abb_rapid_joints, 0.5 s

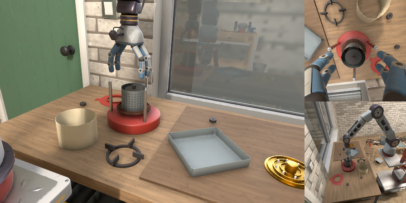R joints -1 32 103 1 45 -82, 767 11 208, 0 1 -100, 14 99 1, 107, tips 19 -62 147, 18 62 147, -18 62 147, -18 -60 147. Torso joints 522. Camera 119 -330 402, 86 33 -39, 38 -93 4
MoveAbsJ [-1.0,32.2,103.3,0.5,44.7,-81.5], vmax, fine, tool0;
g_MoveTo 107.2;
Set_thumb [18.6,-61.6,147.1];
Set_index [18.4,61.6,146.6];
Set_middle [-18.4,62.0,146.6];
Set_ring [-18.4,-60.1,146.6];
Set_torso [522.2];

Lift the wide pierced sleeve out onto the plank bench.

MoveAbsJ [0.0,36.0,100.7,0.2,43.2,-82.3], vmax, fine, tool0;
g_MoveTo 102.9;
Set_thumb [18.6,-60.3,147.1];
Set_index [18.4,59.6,146.3];
Set_middle [-18.4,60.1,146.3];
Set_ring [-18.4,-60.1,146.1];
